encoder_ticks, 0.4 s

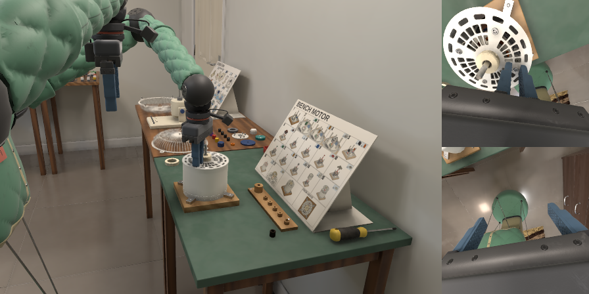R joints 127 54 -86 132 -51 100 -98, 454 -183 369, 0 0 -100, 0 -100 0, 110. L joints 120 26 -115 112 112 -71 43, 664 -12 139, 0 0 -100, -56 -83 0, 14. Torso joints 515. Camera 512 -947 540, 21 91 -35, 98 -22 3
3496,2666,1064,3550,1466,3181,929,110,3412,2340,743,3324,3317,1240,2541,14,515

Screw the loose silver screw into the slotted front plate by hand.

3496,2666,1064,3550,1465,3181,929,110,3475,2311,668,3326,3368,1304,3117,14,515
